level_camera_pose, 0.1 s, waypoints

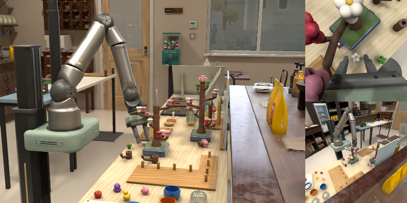R -42 495 1569, 27 90 -36, -79 -1 -61, 44. Camera 526, 0 19 98, 100 0 0
R489624642527590464421499439044

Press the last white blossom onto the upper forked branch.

R490626641527589464421499439044
